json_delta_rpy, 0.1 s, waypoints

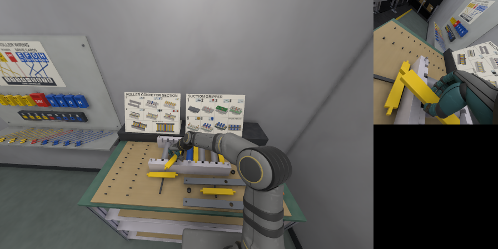R 479 260 139, 0 0 -100, 50 87 0, 25, tips 13 20 104, 18 58 106, 3 58 105. Base. Camera 27 165 714, 80 5 -60, 6 -100 0

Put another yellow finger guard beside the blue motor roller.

{"arm": {"position": {"x": 45.5, "y": -22.7, "z": -2.1}, "rotation": {"roll": 0.1, "pitch": -0.1, "yaw": 15.5}, "grip": 0.12, "thumb": {"thumb_x": 1.8, "thumb_y": 16.8, "thumb_z": -4.6}, "index": {"index_x": -0.6, "index_y": -11.9, "index_z": -3.6}, "middle": {"middle_x": 0.2, "middle_y": -5.6, "middle_z": -1.8}}, "base": {"forward": 0.1, "left": -0.7, "turn_left": 0.0}}
